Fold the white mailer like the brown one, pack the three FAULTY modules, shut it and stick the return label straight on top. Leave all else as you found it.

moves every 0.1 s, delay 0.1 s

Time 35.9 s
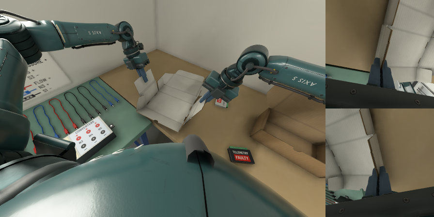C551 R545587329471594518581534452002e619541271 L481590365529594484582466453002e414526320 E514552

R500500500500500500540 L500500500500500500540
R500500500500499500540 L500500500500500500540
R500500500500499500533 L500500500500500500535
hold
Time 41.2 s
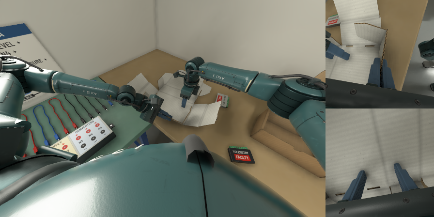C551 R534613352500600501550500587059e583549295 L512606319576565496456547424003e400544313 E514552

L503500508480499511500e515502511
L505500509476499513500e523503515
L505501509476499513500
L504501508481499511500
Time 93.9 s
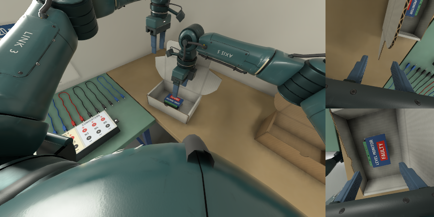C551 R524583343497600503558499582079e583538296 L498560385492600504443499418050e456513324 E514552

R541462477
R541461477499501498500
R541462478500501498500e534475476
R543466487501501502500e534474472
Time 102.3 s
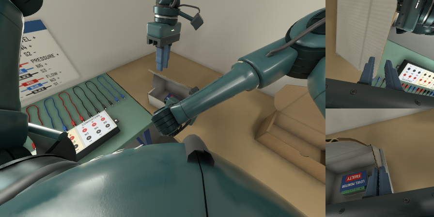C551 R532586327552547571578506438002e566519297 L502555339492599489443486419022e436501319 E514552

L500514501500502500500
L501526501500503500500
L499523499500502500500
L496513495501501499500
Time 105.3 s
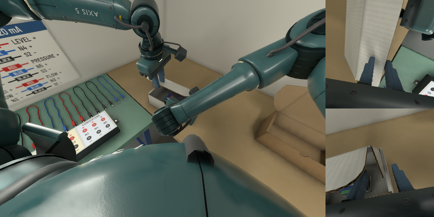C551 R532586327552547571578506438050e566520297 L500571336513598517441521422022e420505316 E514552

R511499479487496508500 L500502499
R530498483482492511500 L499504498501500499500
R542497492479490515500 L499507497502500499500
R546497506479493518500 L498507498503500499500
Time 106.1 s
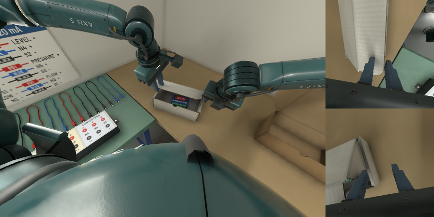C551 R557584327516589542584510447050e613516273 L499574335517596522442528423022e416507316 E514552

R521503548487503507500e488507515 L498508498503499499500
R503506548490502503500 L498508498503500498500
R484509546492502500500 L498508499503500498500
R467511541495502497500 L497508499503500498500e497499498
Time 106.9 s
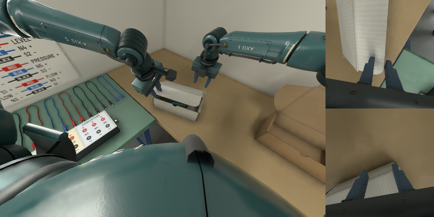C551 R549591364509598516580502440050e586526294 L497580333523593530444537426022e413509315 E514552

R457524520 L498507498
R475515511 L499504499501500499500
hold
hold
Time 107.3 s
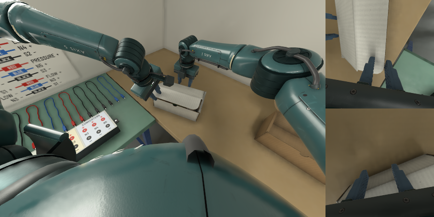C551 R533599372511598514580500440050e564535299 L497583332525591533445541427022e412511315 E514552

R499500499501500500500
hold
hold
R496502502500494500500 L505500499500494500500
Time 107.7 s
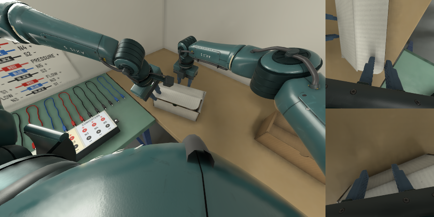C551 R533599372511598515580500440050e564535300 L497583332525591533445541427022e411511315 E514552

R492504503500489500500 L510500499500489500500
R490506503500487500500 L513501499500487500500
R490505503500488500500 L513501499500488500500
R493503502500492500500 L509503502500493499500
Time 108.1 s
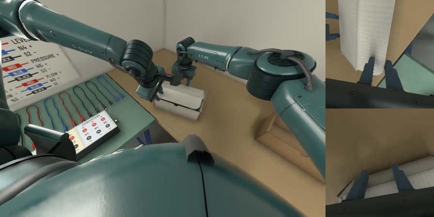C551 R530601373509598517587500451050e562536300 L500583331520591536455541421022e418509317 E514552

L505505505501498499500
R498502499501500500500 L503506506
R498504499501500499500 L503506506
R498506499501500499500 L504505508
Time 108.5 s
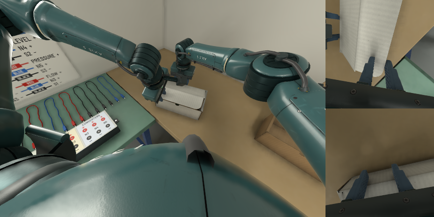C551 R529601374509598518590500457050e562537300 L502584332518591538461542418023e422509319 E514552

R498507498501501500500 L505505509
R498507498502501500500 L505506509
R498509499 L505507510
R498510499501501500500 L505506510
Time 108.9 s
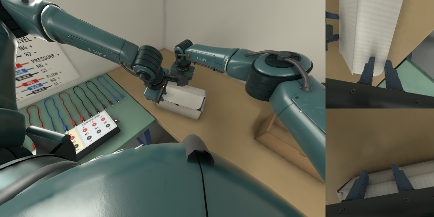C551 R529602375511597522590500457050e562536300 L503586334518591538461542418021e423511320 E514552

R498512498501501500500 L506504512
R498514499501501500500 L506504512
R499517500502501500500 L506505511e505500502
R499518501503500500500 L505506509
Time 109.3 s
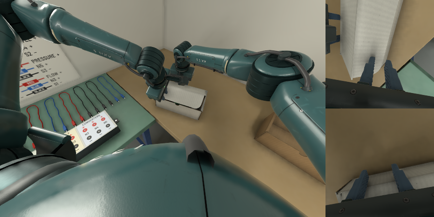C551 R529602375513596524590499457050e562536300 L505588337518591538461542418021e425512321 E514552

R500522504505500499500 L504508506
R501519505506501498500 L501513502
R502515505506500498500 L498515498
R502515504504500498500 L498516497
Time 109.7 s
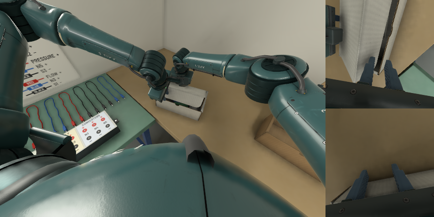C551 R530607377515594531590500457050e562538300 L506591338518591538461542418022e426513322 E514552

R502515504503500498500 L498516498
L499510499
hold
R500509500502500498500 L500501501
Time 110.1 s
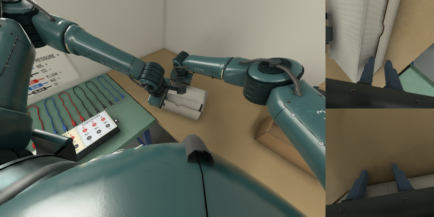C551 R531609379516593533590500457050e562540300 L505597337518591538461542418022e427517323 E514552

hold
R500508500
hold
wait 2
R500508500501500499472 L500491495499500501500
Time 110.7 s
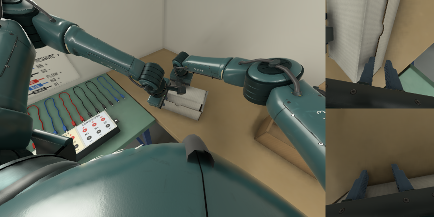C551 R531610379516593534590500457050e562540300 L505597337519591538460542418022e426517323 E514552

R501505500500500499500 L501480490496500502500
R502489500493501502500 L509472489490500505500
R506469500487501506500 L518469493483500508500
R513454501489501506500 L523478507479500510500
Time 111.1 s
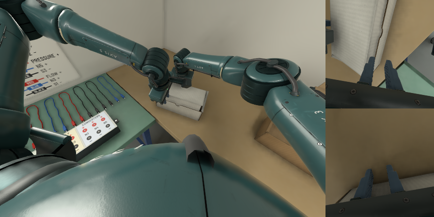C551 R531606379513596526590499456025e561540300 L507588333513595528458531415022e428512322 E514552

R520454501494501504500 L521491521477500510500
R523465497500502505500 L514503520482501507500
R522478491504503508500 L508509512489501504500
R521483487506503509500 L504511508493500503500
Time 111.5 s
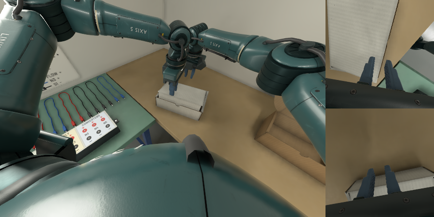C551 R540589377505598520589505454022e566532299 L515585339500600500456500410022e442514325 E514552

R521486483507504511500 L502513506495499503500
R523491478509506514500 L500517502
R525495473511507516500 L499520498
R528495468513508519500 L499522497e501506501
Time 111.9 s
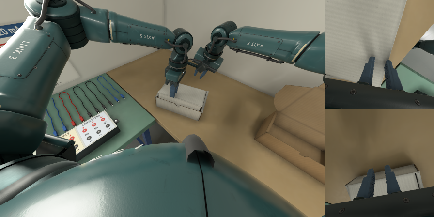C551 R549583369490594533582527450022e593526290 L515591341497600493456493410022e446519326 E514552

R531494464514509522500e567508443 L499524498
R535493461515509523500 L499518499
R536491459516509524500 L500509500
R537491459516510524500 L500506500
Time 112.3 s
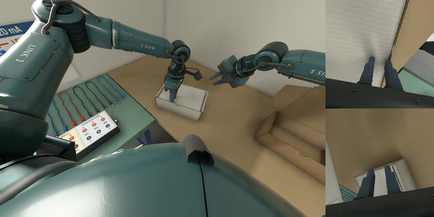C551 R564580354468576557561562451022e622529266 L515598341498600494456494410022e447521327 E514552

R538490461516510524500
R529493472512507517500 L498495500
R514497488506503507500 L496477501
L487463508
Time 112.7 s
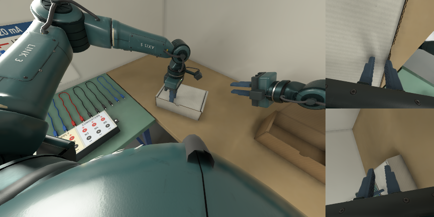C551 R577576339457551574534585460022e635538233 L514596340497600494456493410022e446521327 E514552

R499500501500500500500 L474461516501500499500
R500501500 L466463522502500499500
L463464524502500499500
L473475518
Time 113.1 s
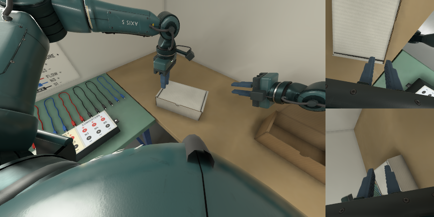C551 R577576339457551575534586461022e635538232 L503580348498600496456496410022e436514324 E514552

L487489509
hold
hold
hold
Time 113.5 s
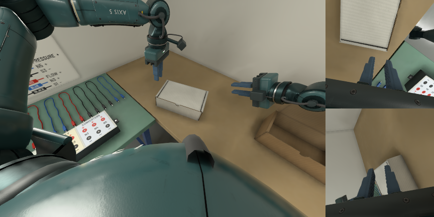C551 R577577339457551575534586461022e635538232 L498575352499600497456496410022e431512323 E514552

hold
B500500499
B499498492
B498496480
B498494466
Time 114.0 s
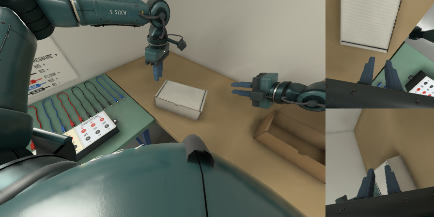C551 R577577339457551575534585461022e635538233 L498575351499600496456496410022e430512322 E514552

B497492454
B496490444
B495489435
B495488430
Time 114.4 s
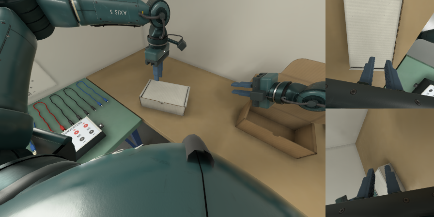C551 R577577339457551575534586461022e634538236 L498575351499600496456496410022e428512321 E514552

B494487428
B494487427
B495488428
B495489433
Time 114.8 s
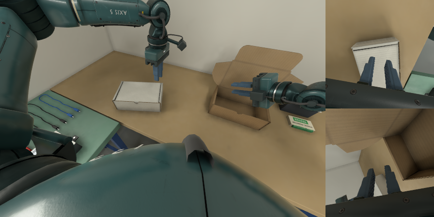C551 R577577339457551575534586461022e634538236 L498575352498600497456496410022e428512321 E514552

L499500500 B495489439
B496491449
B497493460
B498495473
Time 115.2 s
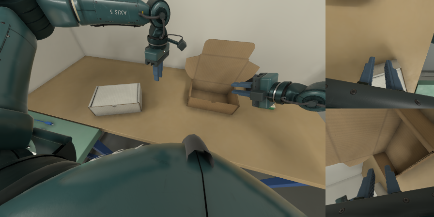C551 R577577339457551575534586461022e634538234 L498575351498600497456496410022e429512322 E514552

B500498486
hold
hold
hold
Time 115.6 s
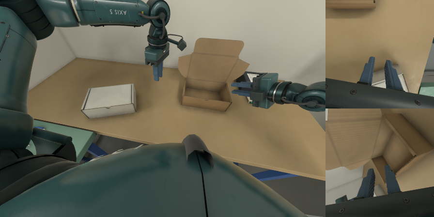C551 R577577339457551575534586461022e635538232 L498575351498600497456496410022e431512323 E514552

hold
hold
hold
R503500500 L497500500500499500486
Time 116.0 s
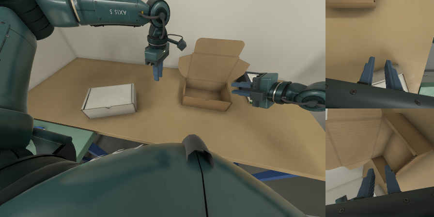C551 R577577339457551575534586461022e635538232 L498575351499600497456496410022e431512323 E514552

R521501500503502504500 L480498502501494500500
R541502500505503507500e501513475 L461496504501489500500
R550503500506504508500e500518475 L453495504501487500500
R549503499506504508500e499515479 L455496504501488500500
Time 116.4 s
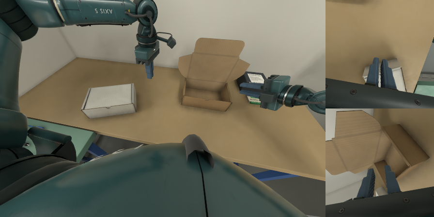C551 R589577339456544578527589464022e636541226 L487574353499600498466497406006e423512321 E514552

R549503500506504507500 L455496505501488500500
R552505501506504508500 L451496505501486500500
R554506504506503508500 L447495504501485500500
R556509509506503508500 L444495505501485500500
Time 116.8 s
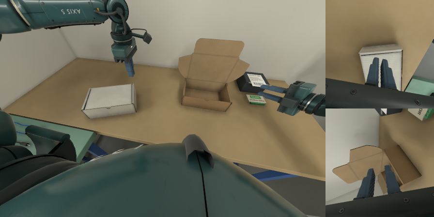C551 R611579339455531584513595472022e635546219 L466572355500600499486499401006e407514313 E514552

R555512514506503508500 L444495505501485500500
R551515518505503507500 L445495506501485500500e473506475
R548517521504503506500 L448496505501485501500
R534522528504503504500 L465497503501490501500
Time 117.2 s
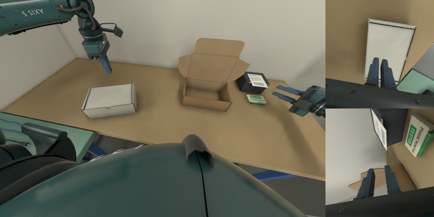C551 R634584346455518588501598480022e633555226 L442570358500600501509501400006e393517302 E514552

R514530536502502502500 L485499501
R502525530501501501500
R499511514
L500499500500500500500
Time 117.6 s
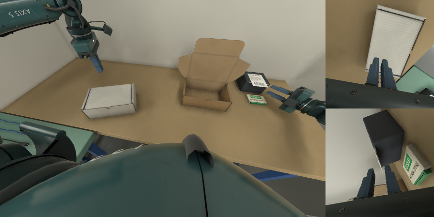C551 R640594357456513589496599483022e626566245 L435569358500600502515502401006e389519298 E514552

hold
hold
R497502508
R492503517
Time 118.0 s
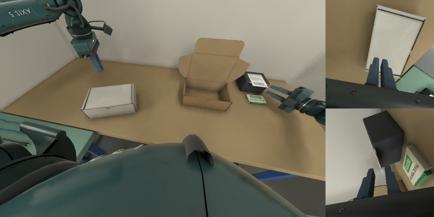C551 R640594358457514589496598483022e626566246 L435569358500600502515502401006e389519299 E514552

R489503521
R491503519
R494502511
hold
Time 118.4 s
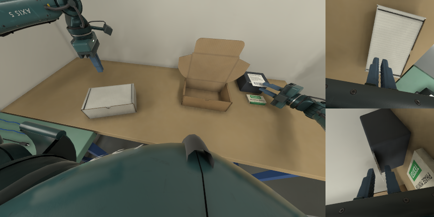C551 R636595366456514589496598483022e622567254 L435569358500600502515502401006e389519299 E514552

R500500501
hold
hold
R500500500500500500478
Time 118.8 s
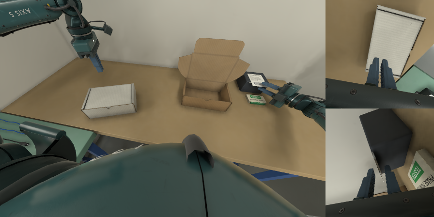C551 R636595367457514589496598483022e621567256 L435569358500600502515502401006e389519299 E514552

hold
hold
hold
R500502499
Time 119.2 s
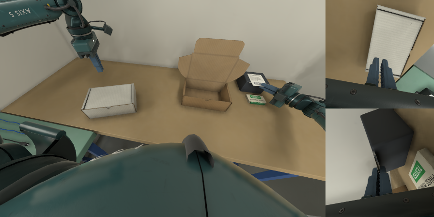C551 R636594367457513589496599484001e622567256 L435569358500600502515502401006e389519299 E514552

R499502495
R498496488e513493478
R496486481
R496476479499500500500
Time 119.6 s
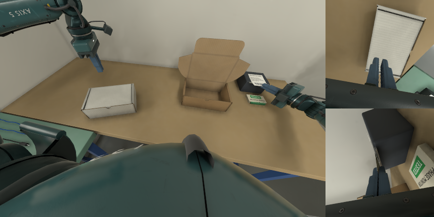C551 R635592363457513589496599483000e624566251 L435569358500600502515502401006e389519299 E514552

R493468477
R491460473500499500500
R483467463500497500500
R474482452500495501500
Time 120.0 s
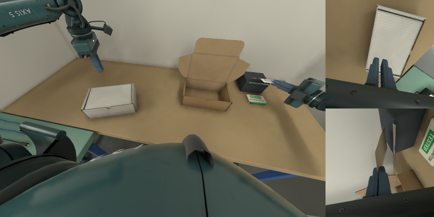C551 R632578352457514589497598483000e632558235 L435569358500600502515502401006e389519299 E514552

R463492451500494501500
R455495457500494500500
R446497477500493500500
R439500498500493500500
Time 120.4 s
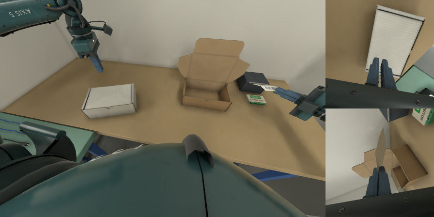C551 R615574333450515585498598482000e635547215 L435569358500600502515502401006e389519299 E514552

R436501512500493500500
R437500515500494501500
R437499516500494501500
R438500516500495500500
